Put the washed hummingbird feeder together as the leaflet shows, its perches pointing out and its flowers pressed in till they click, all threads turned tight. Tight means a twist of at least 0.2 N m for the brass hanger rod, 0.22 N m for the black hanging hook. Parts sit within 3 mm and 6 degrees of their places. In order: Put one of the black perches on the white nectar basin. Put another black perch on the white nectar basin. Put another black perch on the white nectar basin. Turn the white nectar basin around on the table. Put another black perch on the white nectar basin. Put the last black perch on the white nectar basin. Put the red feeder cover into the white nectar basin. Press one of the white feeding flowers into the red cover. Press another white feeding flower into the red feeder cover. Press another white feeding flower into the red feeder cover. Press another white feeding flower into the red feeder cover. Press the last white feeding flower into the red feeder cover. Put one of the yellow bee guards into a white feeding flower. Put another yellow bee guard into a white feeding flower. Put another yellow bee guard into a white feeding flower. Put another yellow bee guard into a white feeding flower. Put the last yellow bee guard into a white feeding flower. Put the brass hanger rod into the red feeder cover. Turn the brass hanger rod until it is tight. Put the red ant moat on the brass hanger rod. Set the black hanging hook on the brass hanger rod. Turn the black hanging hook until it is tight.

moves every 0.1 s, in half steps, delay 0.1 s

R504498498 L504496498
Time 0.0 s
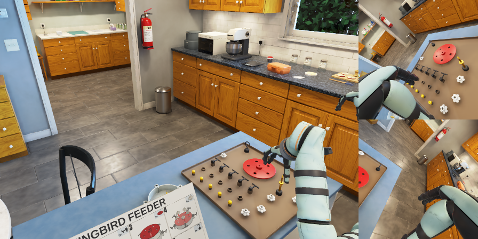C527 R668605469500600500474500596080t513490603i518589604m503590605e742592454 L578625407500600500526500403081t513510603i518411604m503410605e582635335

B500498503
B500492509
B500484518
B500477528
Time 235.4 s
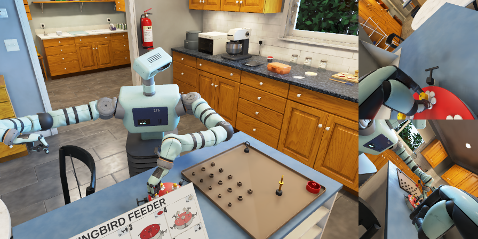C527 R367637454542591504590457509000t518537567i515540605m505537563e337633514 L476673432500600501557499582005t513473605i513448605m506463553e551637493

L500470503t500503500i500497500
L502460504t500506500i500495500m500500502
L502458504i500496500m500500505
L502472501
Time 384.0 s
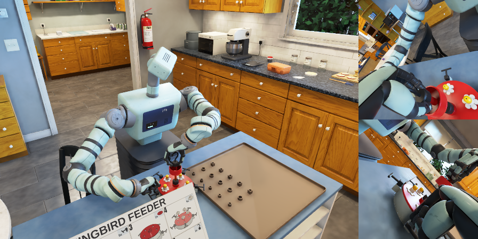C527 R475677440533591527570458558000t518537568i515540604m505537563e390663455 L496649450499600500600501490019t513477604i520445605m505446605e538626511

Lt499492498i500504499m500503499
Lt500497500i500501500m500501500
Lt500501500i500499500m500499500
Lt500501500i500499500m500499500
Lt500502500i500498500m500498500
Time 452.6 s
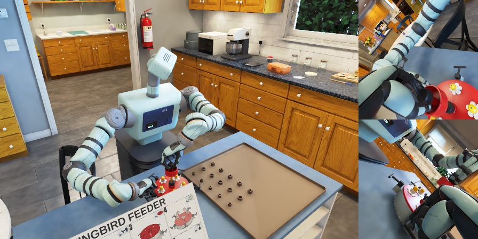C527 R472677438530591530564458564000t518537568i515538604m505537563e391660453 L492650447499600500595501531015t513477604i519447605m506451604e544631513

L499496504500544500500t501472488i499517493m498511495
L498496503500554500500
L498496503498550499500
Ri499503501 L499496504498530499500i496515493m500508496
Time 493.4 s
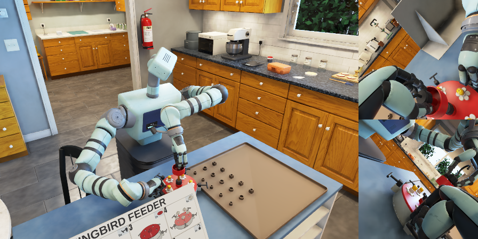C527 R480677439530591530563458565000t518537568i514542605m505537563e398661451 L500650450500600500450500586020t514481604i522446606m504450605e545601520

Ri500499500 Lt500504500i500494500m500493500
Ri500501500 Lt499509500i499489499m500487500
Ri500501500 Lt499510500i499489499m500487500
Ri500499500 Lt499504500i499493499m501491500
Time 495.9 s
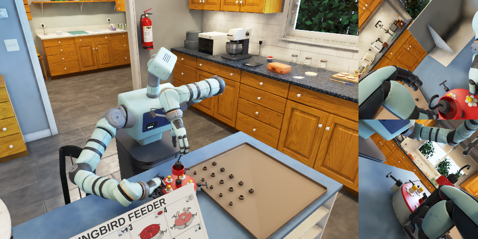C527 R480677439530591530563458565000t517537568i515537604m505537563e398661451 L500632450500600500450500586050t513492605i520429605m506429605e542593523

Ri500501501
Ri500502501
Ri500503501 L501498506
R497496508 L504496511
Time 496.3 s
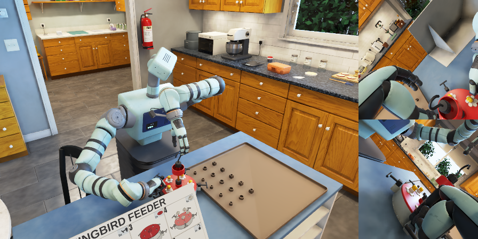C527 R480677438530591530563458565000t518537568i515539604m505537563e398661451 L500632450500600500450500586050t513492605i520429605m506429605e542592523

R496496509 L508496516
R497496508 L508494519
L507494518
R500484503 L507496518
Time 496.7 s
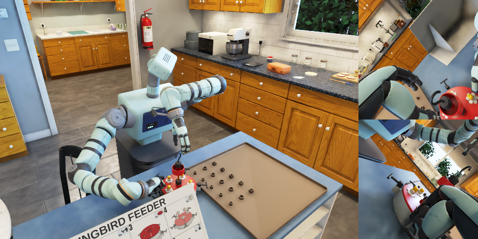C527 R480677439530591530563458565000t518537568i515539604m505537563e397661451 L502631452500600500450500586050t513492605i520429605m506429605e545591525

R500472503 L507496518
R502468504 L508494519
R501466506 L507494520
R499466504 L508496519
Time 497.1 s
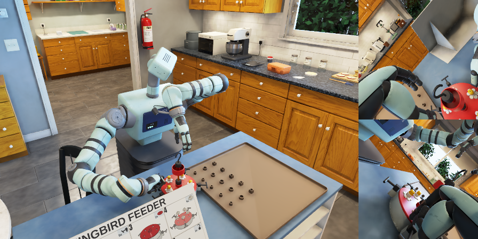C527 R480672439530591530563458565000t518537568i515539604m505537563e398659450 L503631456500600500450500586050t513492605i520429605m506429605e548590527

R500468503 L508494519
R500468503 L507496518
R499464502 L507496518
R496450499500504500500 L508494519
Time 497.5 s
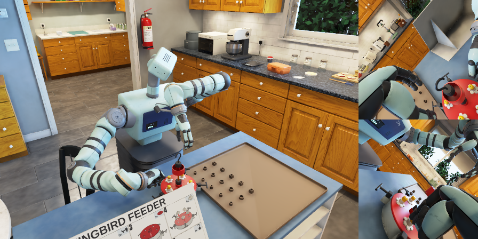C527 R480665440530591530563458565000t518537568i515539604m505537563e398656449 L505631459500600500450500586050t513492605i520429605m506429605e550589529

R490434497500506500500 L508494519
R473420490500508500500e494468495 L508494519
R457416481500508500500 L507496518
R440428470502508501500 L506496519
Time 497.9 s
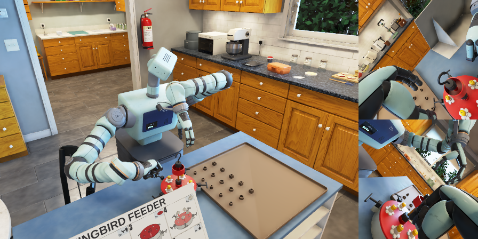C527 R474648436531591528567458562000t518537568i515539604m505537563e395648448 L506630463500600500450500586050t513492605i520429605m506429605e553588532

R427444463502510501500 L507496518
R419458458500510500500 L507494518
R415470457500508500500 L508494519
R411480456500508500500 L508496519
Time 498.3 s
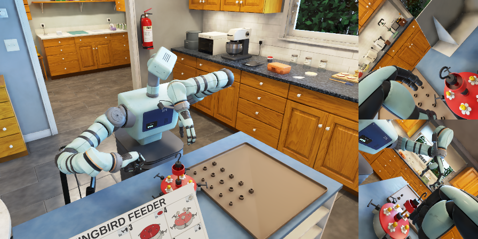C527 R459639428533591527571458557000t518537568i515539604m505537563e386639451 L508630466500600500450500586050t513492605i520429605m506429605e555587534

R413486456500510500500 L508496519
R423492460499508502500 L508494519e512508504
R437496471499506502500 L508494516e510508503
R465498484 L506498509
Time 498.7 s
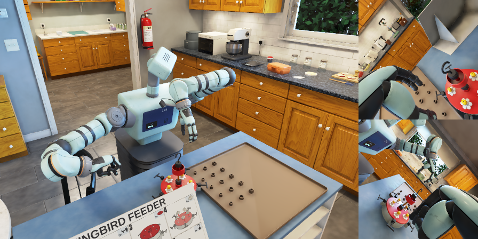C527 R441637418535590525574457552000t518537568i515539604m505537563e380632454 L509629469500600500450500586050t513492605i520429605m506429605e558587536

R490498497
hold
hold
L499496504
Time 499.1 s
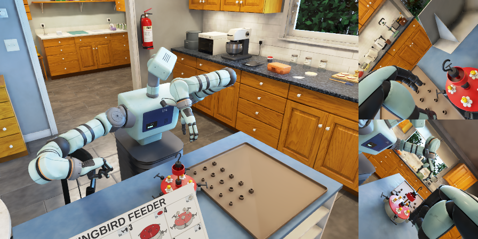C527 R438637416535590524574457551000t518537568i515539604m505537563e380632454 L510629470500600500450500586050t513492605i520429605m506429605e558587537

hold
R501498506
hold
hold
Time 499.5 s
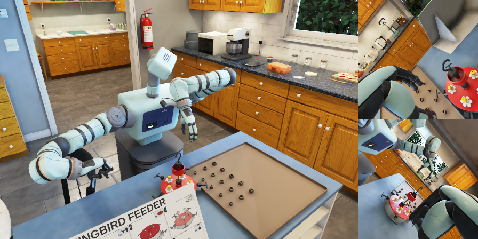C527 R438637416535591524574457551000t518537568i515539604m505537563e380632454 L510629470500600500450500586050t513492605i520429605m506429605e558587537

hold
hold
hold
hold
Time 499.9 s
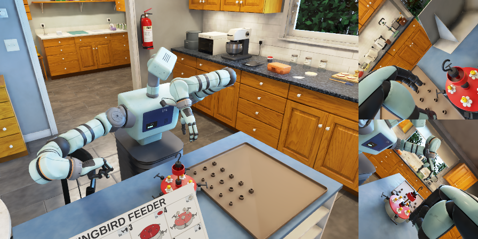C527 R438637416535591524574457551000t518537568i515539604m505537563e380632454 L510629470500600500449500586050t513492605i520429605m506429605e558587537

hold
hold
hold
hold
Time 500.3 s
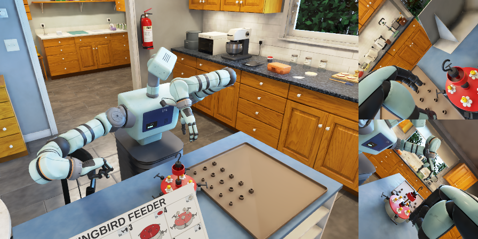C527 R438637416535591524574457551000t518537568i515539604m505537563e380632454 L510629470500600500449500586050t513492605i520429605m506429605e558587537

done
